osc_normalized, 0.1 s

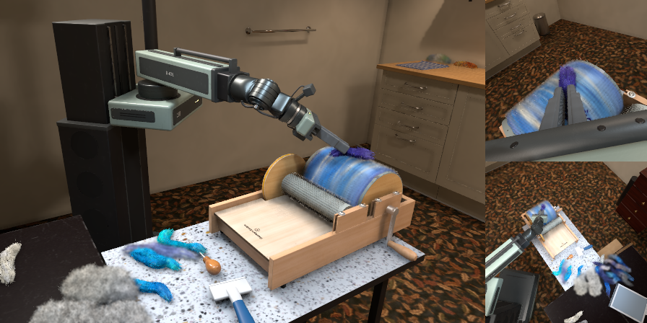R 713 -293 244, 84 12 -52, 15 -99 0, 7. Camera 658 -1326 613, -19 90 -39, 98 22 2

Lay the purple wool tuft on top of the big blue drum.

[0.021, 0.037, -0.025, -0.005, 0.029, 0.011, 0.84]
